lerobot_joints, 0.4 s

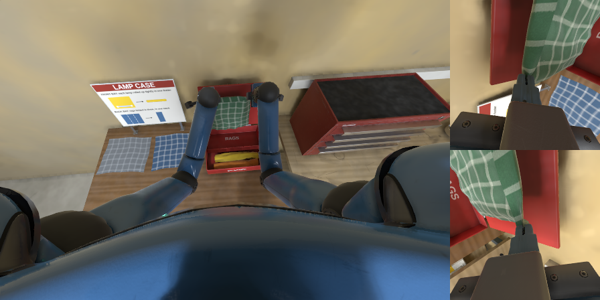R joints -2 20 113 -2 -89 -88, 650 -198 377, 69 0 -72, 72 -1 69, 2. L joints -26 26 103 -18 -88 -70, 649 10 376, 70 0 -72, -72 0 -70, 2. Torso joints 833. Base. Head -6 63. Camera 93 -6 919, 45 -5 -89, -10 -99 0
{"right_j1.pos": -2.3, "right_j2.pos": 20.0, "right_j3.pos": 113.0, "right_j4.pos": -1.5, "right_j5.pos": -89.3, "right_j6.pos": -87.9, "right_grip.pos": 2, "left_j1.pos": -26.4, "left_j2.pos": 25.9, "left_j3.pos": 102.8, "left_j4.pos": -18.2, "left_j5.pos": -88.0, "left_j6.pos": -69.5, "left_grip.pos": 2, "t1.pos": 833.1, "forward.pos": 0.0, "left.pos": 0.0, "turn_left.pos": 0.0, "pan.pos": -5.8, "tilt.pos": 62.9}

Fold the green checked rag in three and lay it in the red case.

{"right_j1.pos": -2.3, "right_j2.pos": 20.5, "right_j3.pos": 113.4, "right_j4.pos": -1.5, "right_j5.pos": -90.2, "right_j6.pos": -88.0, "right_grip.pos": 1, "left_j1.pos": -26.5, "left_j2.pos": 26.4, "left_j3.pos": 103.1, "left_j4.pos": -18.2, "left_j5.pos": -88.7, "left_j6.pos": -69.7, "left_grip.pos": 0, "t1.pos": 815.4, "forward.pos": 0.2, "left.pos": 0.0, "turn_left.pos": 0.0, "pan.pos": -5.9, "tilt.pos": 62.9}
